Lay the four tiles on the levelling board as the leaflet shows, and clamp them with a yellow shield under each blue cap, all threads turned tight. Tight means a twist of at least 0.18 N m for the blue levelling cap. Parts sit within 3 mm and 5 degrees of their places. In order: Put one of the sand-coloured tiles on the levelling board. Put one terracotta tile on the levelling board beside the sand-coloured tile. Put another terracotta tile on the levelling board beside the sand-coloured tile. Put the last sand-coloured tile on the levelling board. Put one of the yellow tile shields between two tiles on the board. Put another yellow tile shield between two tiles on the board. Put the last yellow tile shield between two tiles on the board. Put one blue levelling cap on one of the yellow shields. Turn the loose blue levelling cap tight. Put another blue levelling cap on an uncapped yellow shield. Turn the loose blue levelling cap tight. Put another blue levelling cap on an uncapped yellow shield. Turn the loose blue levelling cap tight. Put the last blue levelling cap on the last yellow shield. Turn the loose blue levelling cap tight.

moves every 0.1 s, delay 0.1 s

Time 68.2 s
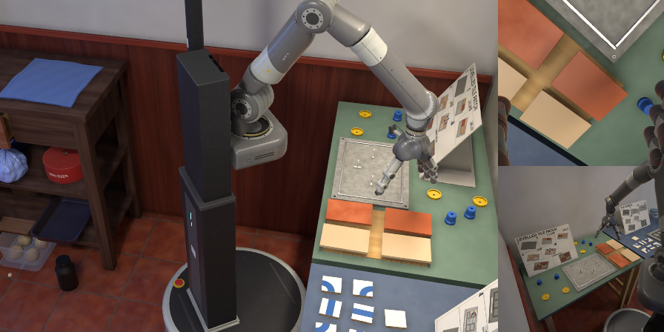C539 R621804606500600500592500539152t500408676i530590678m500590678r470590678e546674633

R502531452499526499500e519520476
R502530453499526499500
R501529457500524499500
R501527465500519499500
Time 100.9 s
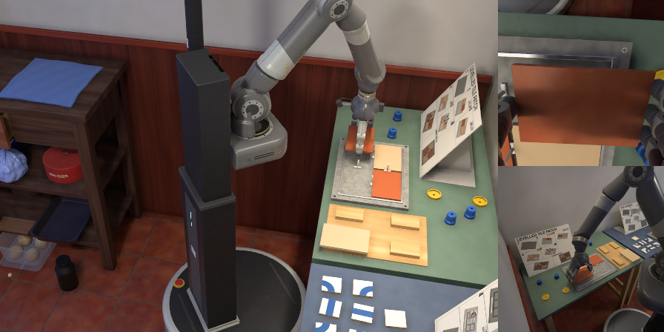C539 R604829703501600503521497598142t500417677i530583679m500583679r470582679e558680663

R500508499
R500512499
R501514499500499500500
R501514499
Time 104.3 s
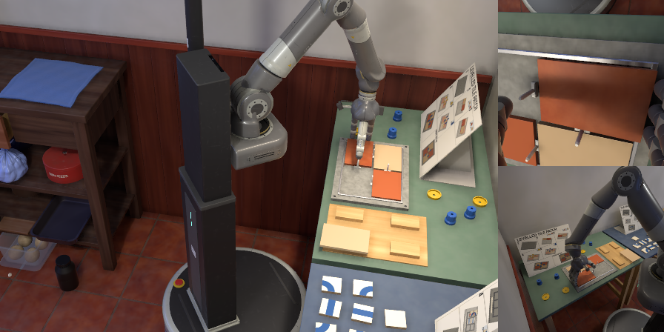C539 R603833696495597476519524595152t500410676i530589678m500589678r470589678e561685677

R499500496
Rm500499500r500499500
Rm500501500
hold
Rr500501500
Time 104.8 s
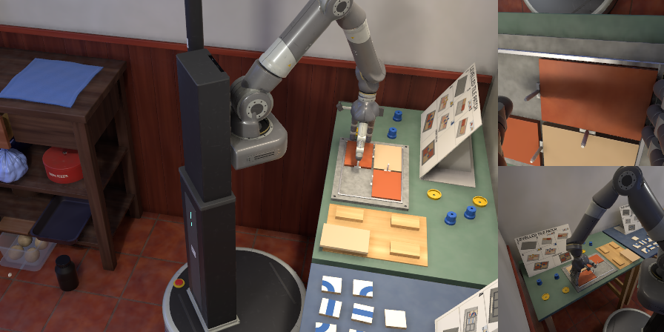C539 R602833694495597476519524595152t500410676i530588678m500588678r470587678e561684676

R500496501t500497500i500502500m500502500r500503500
R501489502
R500480500500501500500t500498500m500502500
R499472496500503499500
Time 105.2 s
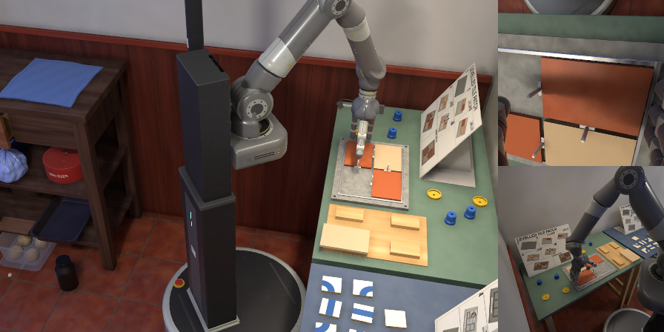C539 R603829695495597476520524595152t500407676i530590678m500590678r470590678e560683676

R495473482501509498500
R490483461502516496500
R488492446502521495500
R486497442502524494500
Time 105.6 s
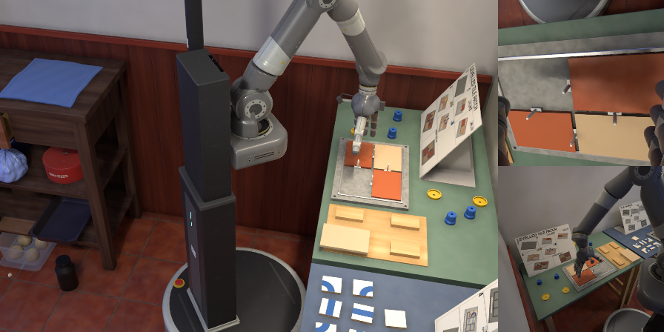C539 R600820683496598479537521590152t500407676i530590678m500591678r470590678e551675669

R485499442502524495500
R485500441503524495500
R486500440503524495500
R485500440502523496500
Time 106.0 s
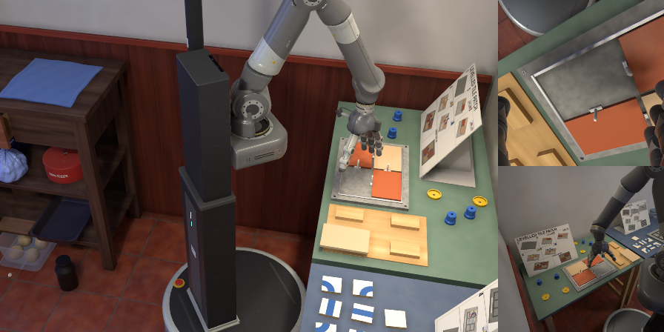C539 R593819657498599485570512571152t500407676i530590678m500591678r470590678e542670659

R485500441502523496500
R486500442503524497500
R486499441503524497500
R486500440503524497500
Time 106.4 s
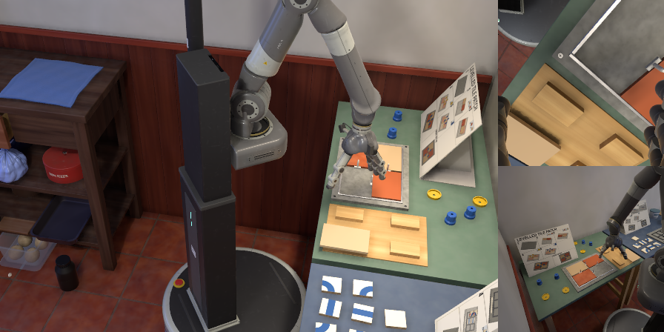C539 R587819630499600491591505541152t500407676i530590678m500591678r470590678e536667649

R485500441503524497500
R485500441502524498500
R485500442502523498500
R486502444503523498500
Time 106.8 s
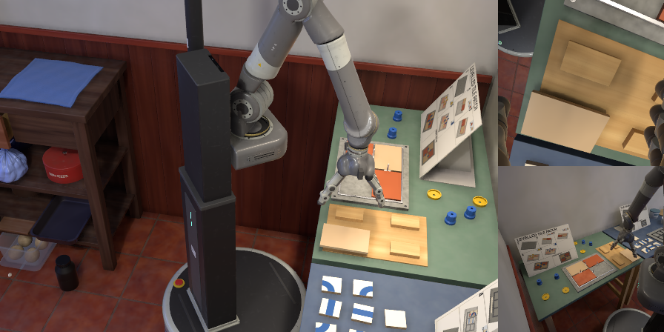C539 R581820604500600496600500505152t500407676i530590678m500591678r470590678e535668639

R488508453503519499500
R492517466502513500500
R496522481500508500500
R499520493
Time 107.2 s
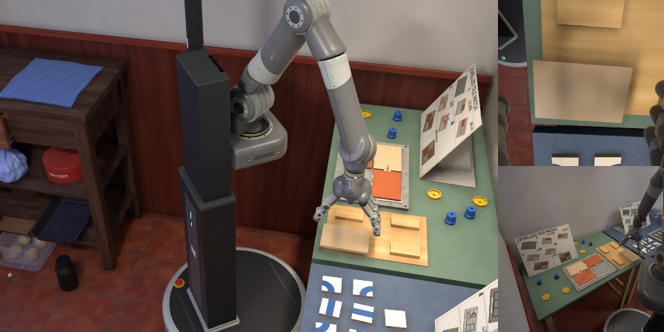C539 R576825586501600500598499479152t500407676i530590678m500591678r470590678e538672627

R500513500
R500505501
hold
hold
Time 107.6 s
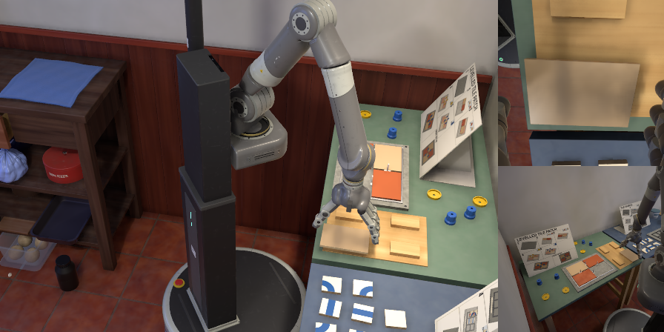C539 R576830585501600499597499478152t500407676i530590678m500591678r470590678e542675623

R500505501
R501511501
R501516500
R501517500
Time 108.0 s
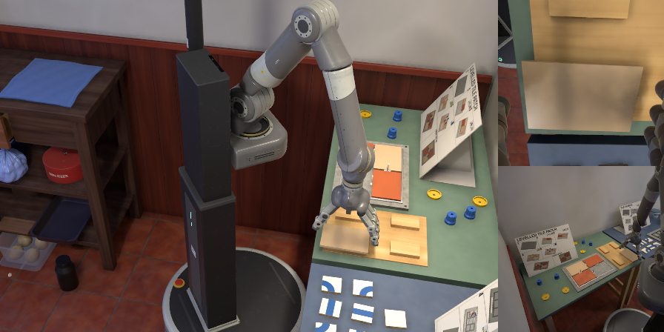C539 R576833585501600499598499478152t500407676i530590678m500591678r470590678e544677622

R500515500
R500510500
R500505500
hold
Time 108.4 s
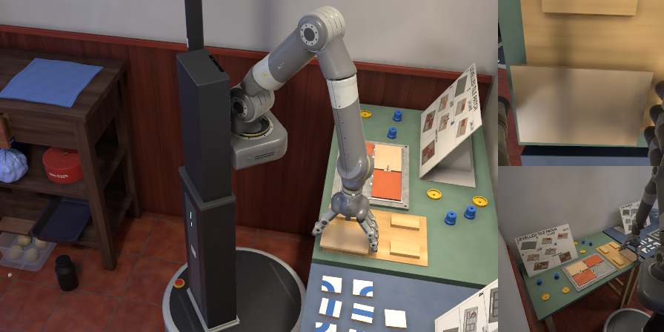C539 R577839585501600499598499478152t500407676i530590678m500591678r470590678e548680618

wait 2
Rt500509500i500492500m500491500r500492500
Rt500512500i500488500m500488500r500488500
Rt500510500i500492500m500492500r500492500
Rt500506502i500499501m500499501r500499501
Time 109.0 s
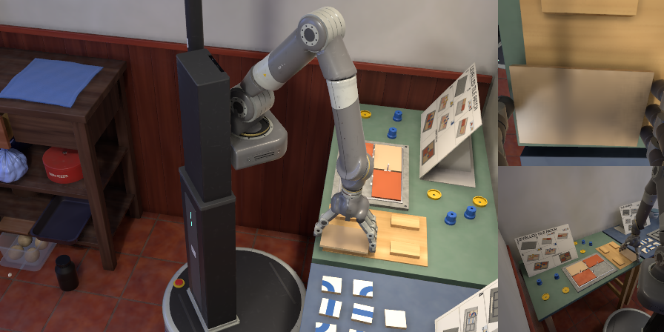C539 R577839585501600499598499478146t500414676i530583679m500583678r470583679e548681618

Rt500518506i500495503m500494503r500494503
Rt500529507i500487504m500487504r500487504
Ri500486504m500486504r500486504
R501500500t500529504i500484503m500484503r500484503
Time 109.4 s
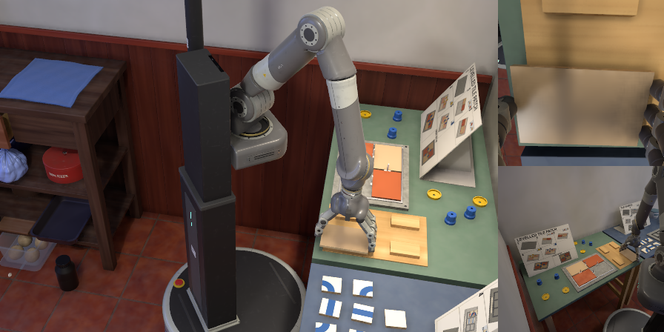C539 R576839585501600499598499478143t500416677i530583679m500583679r470583679e548680618

R501496500
R500489500
R500479502501498500500
R501469505500496500500
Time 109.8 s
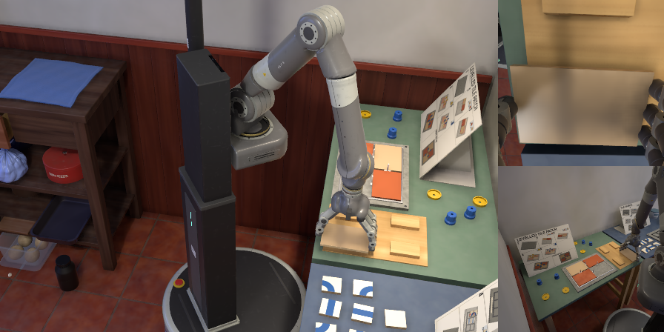C539 R577837585501600499598499478142t500416677i530582679m500582679r470582679e547679619

R504469515500489500500
R507480529500480500500
R510491538500473501500
R511497541500471501500
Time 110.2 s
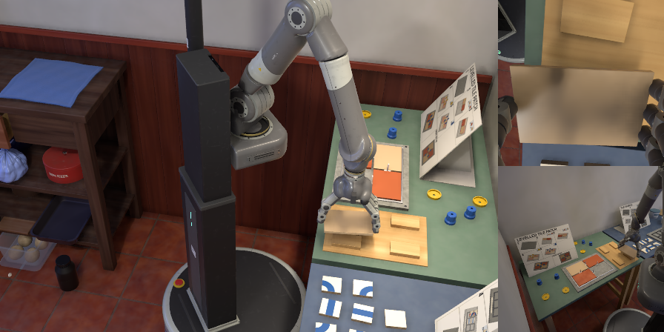C539 R578825592502600500600498496142t500416677i530582679m500582679r470582679e539672628

R511499542500471501500
R510499543500470501500
R511499542500470500500
R511499542500471500500
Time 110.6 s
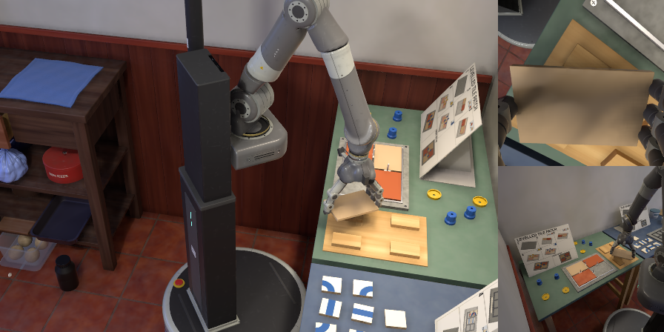C539 R583825611500600499591500541142t500416677i530582679m500582679r470582679e538670634

R511499541500471500500
R511499541501470501500
R511499541501471501500
R510500541501472500500
